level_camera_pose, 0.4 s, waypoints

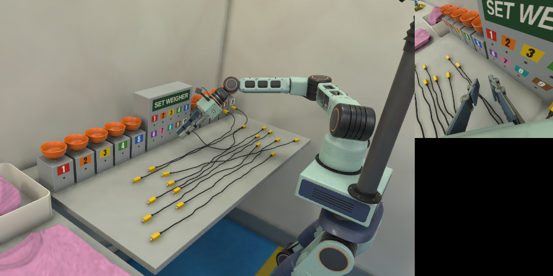R -37 600 1308, -65 71 -28, -39 1 92, 28. Camera 1518, 5 42 90, 99 -11 0
R491650577435571472461501592028

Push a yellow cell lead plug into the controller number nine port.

R471655543445571456438501579028
